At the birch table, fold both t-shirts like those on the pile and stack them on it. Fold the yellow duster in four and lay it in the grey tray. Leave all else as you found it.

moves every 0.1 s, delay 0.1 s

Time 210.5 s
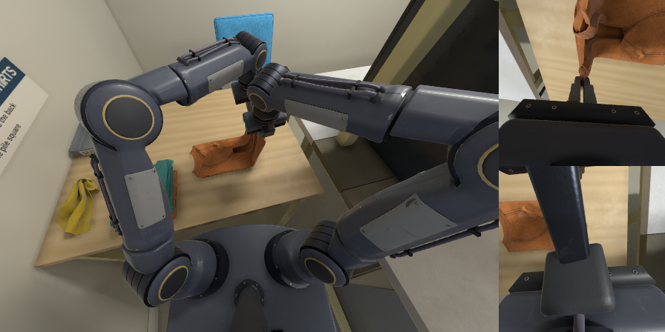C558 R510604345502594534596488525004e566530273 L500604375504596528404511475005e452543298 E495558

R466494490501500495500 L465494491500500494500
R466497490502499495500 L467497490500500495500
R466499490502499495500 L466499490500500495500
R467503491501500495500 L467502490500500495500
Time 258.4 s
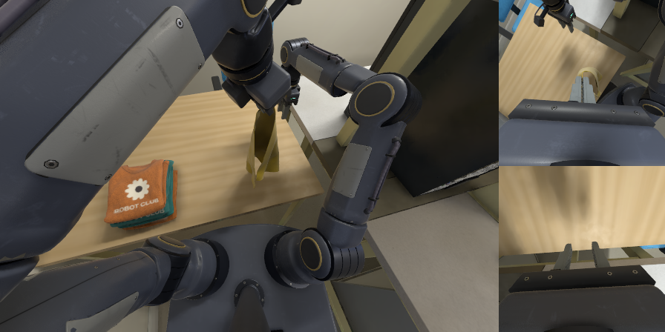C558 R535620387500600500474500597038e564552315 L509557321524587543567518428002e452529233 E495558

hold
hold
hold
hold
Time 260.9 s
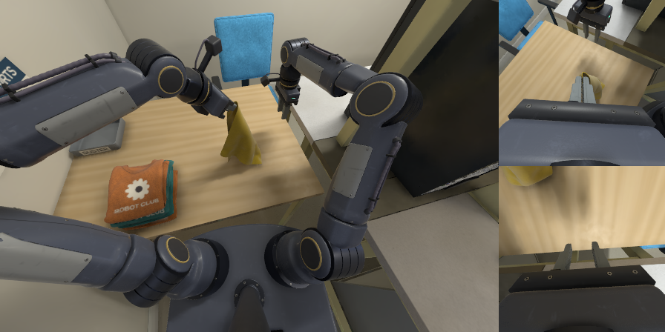C558 R535620387500600500474500597038e565552315 L487580350542574553567514427002e411537260 E495558

L481524524493499506500
L482524523492499506500
L483525523492498506500
L483525522492498506500
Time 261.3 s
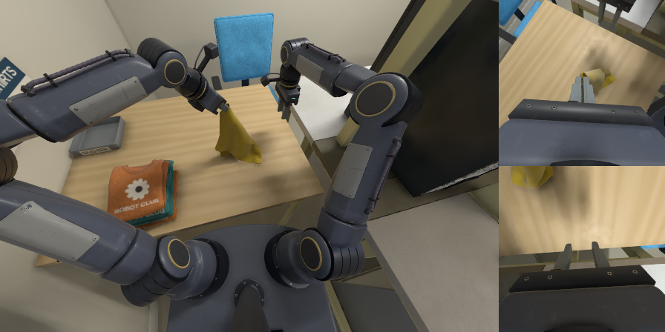C558 R535620387500600500474500597038e565552315 L480591361535582545567511427002e407543274 E495558

L483526521492499506500
L483526522492499506500
L484526521492499506500
L484527521492499507500
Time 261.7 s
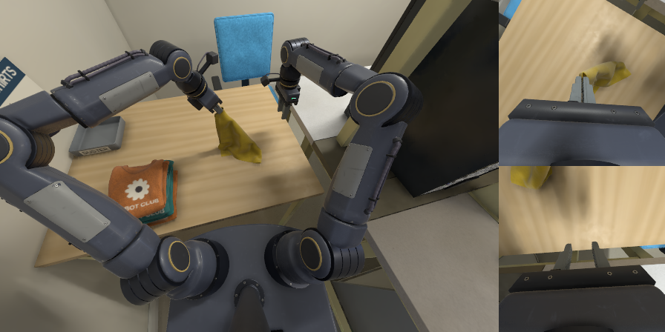C558 R535620387500600500474500597038e565552315 L473602370527589536568509427002e408549286 E495558

L485528520492499507500e505520531
L485528519492499506500
L485529519492499506500
L485528519492499506500
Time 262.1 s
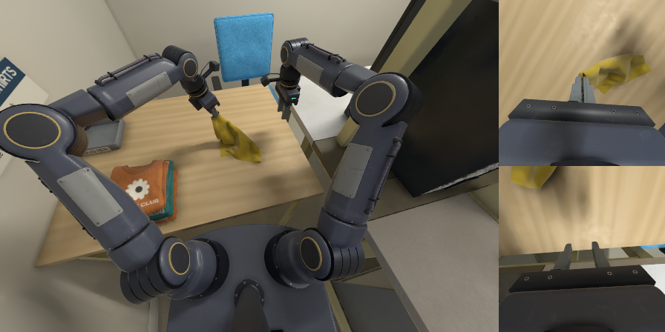C558 R535620387500600500474500597038e565552315 L466615380518596524568506427002e411558301 E495558

L485528519492499507500
L485528519492499507500
L486528519493500506500
L485528519493500506500
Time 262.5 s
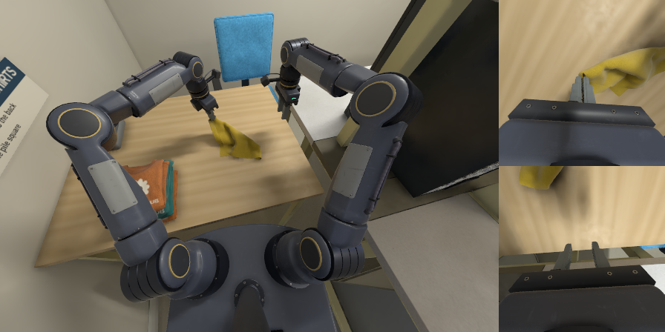C558 R535620387500600500474500597038e565551315 L460626387510599513568503427002e415565309 E495558

L485528518492500506500
L486526517492500505500
L489520513494499504500
L492514508497499503500
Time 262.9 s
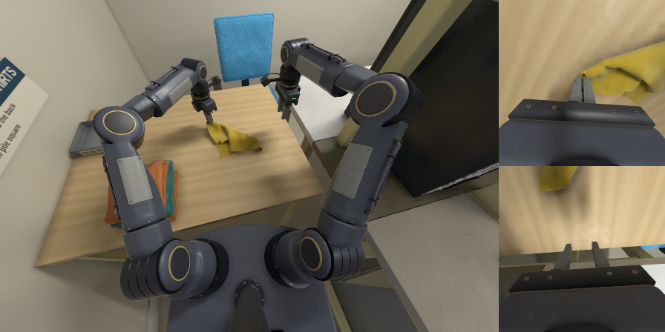C558 R535620387500600500474500597038e565551314 L454637395502600502568500427002e422575319 E495558

L497506503499500502500
L499501500
hold
hold
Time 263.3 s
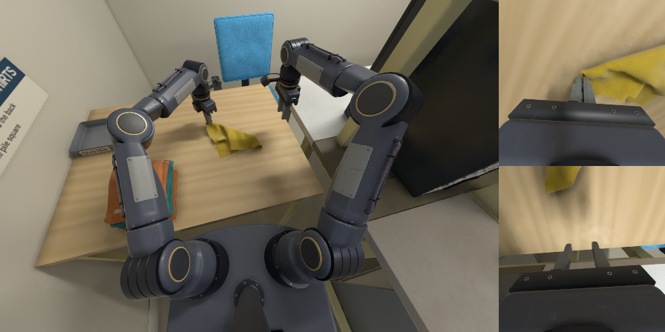C558 R535620387500600500474500597038e565551314 L453640396500600500568500427002e426579322 E495558

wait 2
R494498495500504500500
R487496491500508501500
R479495486500512503500
R474495483500516503497
